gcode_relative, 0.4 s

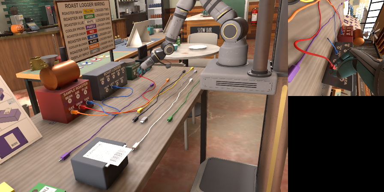R 543 58 77, 63 -17 -76, 35 93 9, 4, tips 13 27 104, 14 49 105, 6 37 54. Base. Camera -43 1157 448, 43 -82 -37, -90 -43 -8

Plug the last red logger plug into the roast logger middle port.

G91 G1 X20.8 Y47.3 Z-5.3 A-2.1 B4.5 C13.8 S0.0
M100 (thumb) 0.9 -1.4 0.8
M100 (index) -0.4 1.0 0.5
